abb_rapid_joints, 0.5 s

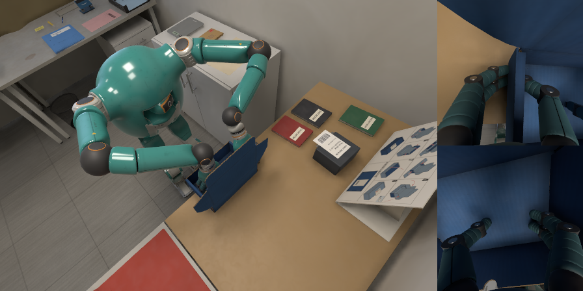R joints 131 44 -107 90 -70 66 -16, 532 -53 819, 0 0 -100, -14 -99 0, 64, tips 0 -41 145, 12 40 147, -12 40 146. L joints 109 61 -84 110 -119 67 -6, 589 111 822, 48 -9 -87, 0 -100 10, 4, tips 0 12 145, 12 -8 146, -12 -9 146. Torso joints 371. Base. Camera 909 -209 1678, -48 28 -83, 67 73 -14
T_ROB_R: MoveAbsJ [131.2,44.4,-106.7,90.1,-70.5,66.3,-15.9], vmax, fine, tool0;
T_ROB_R: g_MoveTo 63.5;
T_ROB_R: Set_thumb [0.0,-40.8,145.0];
T_ROB_R: Set_index [11.5,39.9,146.5];
T_ROB_R: Set_middle [-11.5,39.7,146.4];
T_ROB_L: MoveAbsJ [109.4,61.0,-83.8,110.4,-118.6,66.9,-6.3], vmax, fine, tool0;
T_ROB_L: g_MoveTo 3.6;
T_ROB_L: Set_thumb [0.0,12.4,145.0];
T_ROB_L: Set_index [11.5,-7.9,146.1];
T_ROB_L: Set_middle [-11.5,-8.7,145.9];
Set_torso [371.5];
Set_base [0.0,0.0,0.0];

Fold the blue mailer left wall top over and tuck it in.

T_ROB_R: MoveAbsJ [131.8,45.3,-106.3,91.5,-70.6,66.0,-15.9], vmax, fine, tool0;
T_ROB_R: g_MoveTo 62.8;
T_ROB_R: Set_thumb [0.0,-40.9,145.9];
T_ROB_R: Set_index [11.5,36.8,147.5];
T_ROB_R: Set_middle [-11.5,41.6,147.6];
T_ROB_L: MoveAbsJ [111.9,59.1,-84.2,109.5,-116.9,71.3,-7.5], vmax, fine, tool0;
T_ROB_L: g_MoveTo 9.0;
T_ROB_L: Set_thumb [0.0,15.8,145.3];
T_ROB_L: Set_index [11.5,-11.5,146.6];
T_ROB_L: Set_middle [-11.5,-12.0,146.1];
Set_base [0.0,0.2,0.0];
